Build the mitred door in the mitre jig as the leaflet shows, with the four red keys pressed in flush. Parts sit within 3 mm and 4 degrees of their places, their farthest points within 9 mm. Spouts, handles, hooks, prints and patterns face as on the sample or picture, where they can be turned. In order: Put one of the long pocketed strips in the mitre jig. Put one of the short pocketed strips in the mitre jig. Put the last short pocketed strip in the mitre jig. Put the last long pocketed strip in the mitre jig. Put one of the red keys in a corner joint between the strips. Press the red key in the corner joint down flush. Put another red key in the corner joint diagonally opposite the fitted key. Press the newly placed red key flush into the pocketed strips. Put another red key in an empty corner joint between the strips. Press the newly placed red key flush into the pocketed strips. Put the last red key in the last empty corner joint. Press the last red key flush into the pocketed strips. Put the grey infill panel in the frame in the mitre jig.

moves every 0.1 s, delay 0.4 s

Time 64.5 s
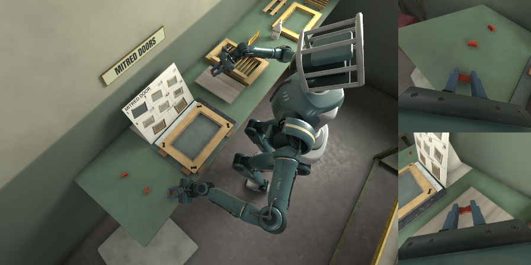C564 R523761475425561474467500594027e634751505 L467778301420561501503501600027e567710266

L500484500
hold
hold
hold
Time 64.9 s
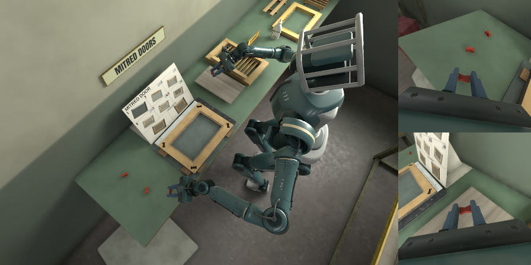C564 R523761475425561474467500594027e634751505 L467769301421561501502501600027e570709265

L508495503500505500500
L519490507500509500500
L529486511500514500500
L535483514501517500500
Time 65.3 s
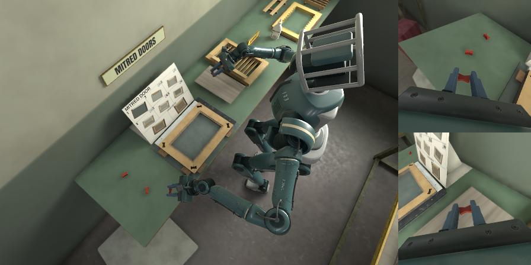C564 R523761475425561474467500594027e634751505 L467767301420561501502501600027e571709265

L539481514501519500500
L540480515500519500500
L539480515500519499500e531470501
L538481515500519499500e530473502
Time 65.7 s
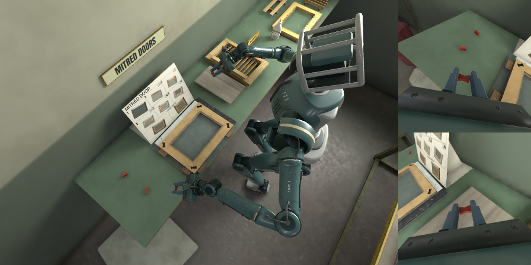C564 R523761475425561474467500594027e634751505 L478761305422561516521501598027e584708262

L535480517500519500500e529486503
L531479523500519500500e524502503
L521478535501519500500
L510479545501518500500
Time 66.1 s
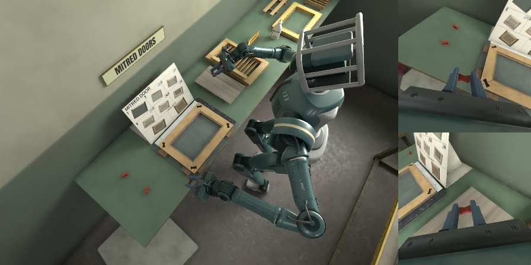C564 R523761475425561474467500594027e634751504 L494753311429561536546501589027e598697262

L497482550500515500500
L487486550500511500500
L481487551501509500500
L480487550501508500500
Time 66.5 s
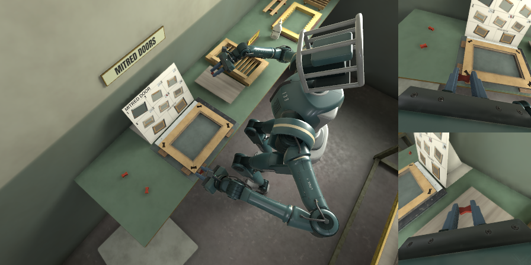C564 R523761475425561474467500594027e633752505 L503743324441561553568501574027e601698262

L480487550500508500500
L480487550500507500500
L480487550501507500500
L480488549501508501500
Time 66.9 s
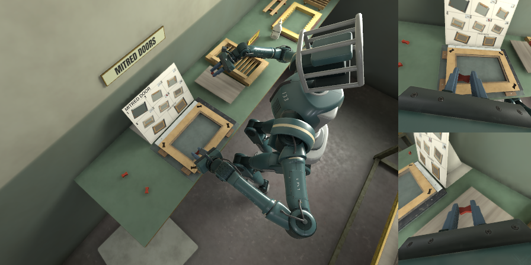C564 R523761475425561474467500595027e633752505 L496738346450561562578501563027e579699263

L481489550501509501500e448507528
L483491551500508500500e451503530
L490500551500509500500
L497511551500510501500
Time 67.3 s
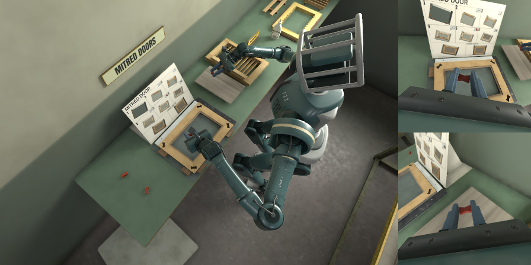C564 R523761475425561474467500595027e633752505 L487732367457560567585500553027e555703271

L507524546501510500500
L515532540501509500500
L520537535500508500500
L522539532500508500500
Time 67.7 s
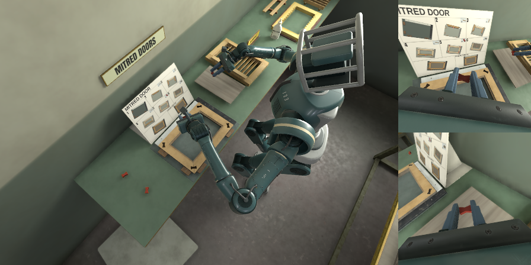C564 R523761475425561474467500595027e634751505 L482732389467560573591500541027e537705285

L523540531500508500500
L523541530500508500500e488515521
L523539530500508500500
L522536528500508500500
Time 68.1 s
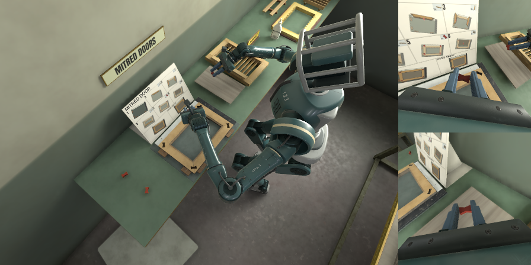C564 R523761475425561474467500594027e634751505 L490747405476560576596500529027e529711294

L517529523501506500500
L512522516500505500500
L507512508
hold
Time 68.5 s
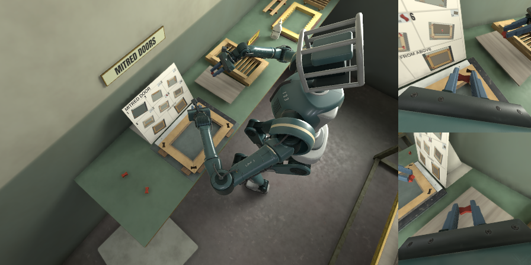C564 R523761475425561474467500595027e634751505 L499764418486560578598500518027e525718304

hold
hold
L498503510
L497506519
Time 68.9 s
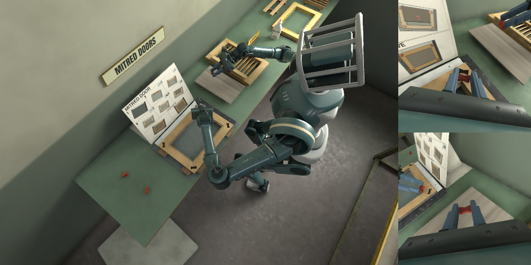C564 R523761475425561474467500594027e634751505 L502770422489561579599500513027e523722308

L497508518500499501500
L497508510
L499508504
L500507502
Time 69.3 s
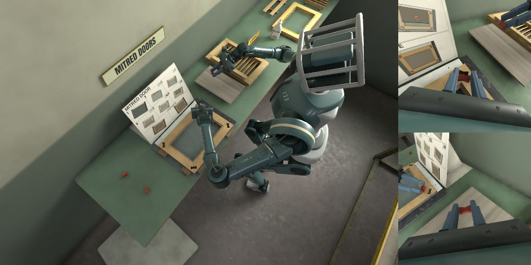C564 R523761475425561474467500595027e634751505 L502771426489561579599500513027e522723312

L500505500
hold
hold
hold
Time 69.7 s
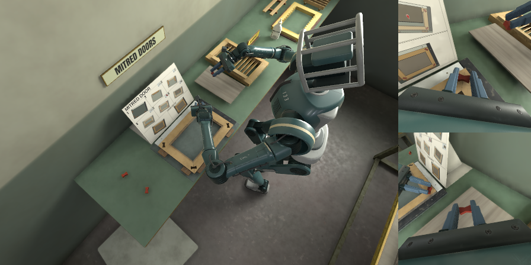C564 R523761475425561474467500594027e634751505 L501774429488560579599501514027e522725314

L500500501500500500510
L500500501500500500509
hold
hold
L500497499
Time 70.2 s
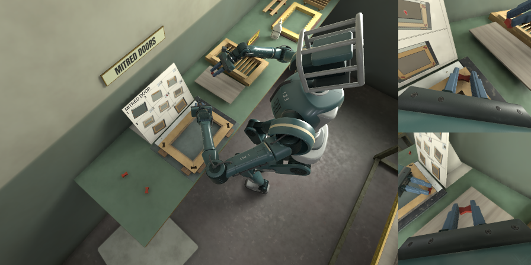C564 R523761475425561474467500594027e634751505 L501775429488561579599501514031e522726315

L500492497
L500490496500500500464
hold
hold
hold
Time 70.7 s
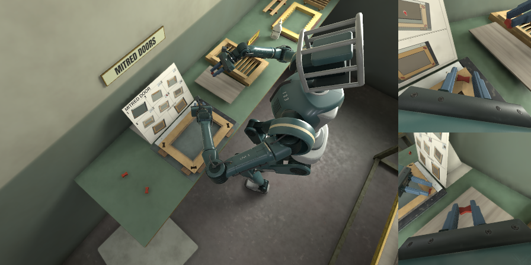C564 R523761475425561474467500594027e634751505 L501774429488561579599501514036e522725314

hold
hold
L500503500
L500508500e499499502
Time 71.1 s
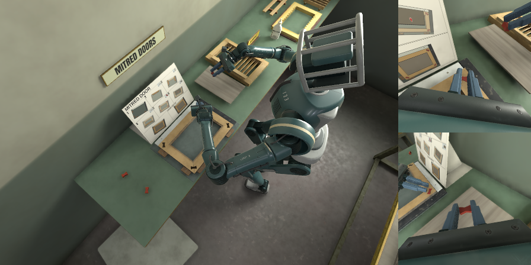C564 R523761475425561474467500594027e634751505 L501772428488561579599501514005e522724313

L500512500e499501503
L500511501
L501511500
L500512499
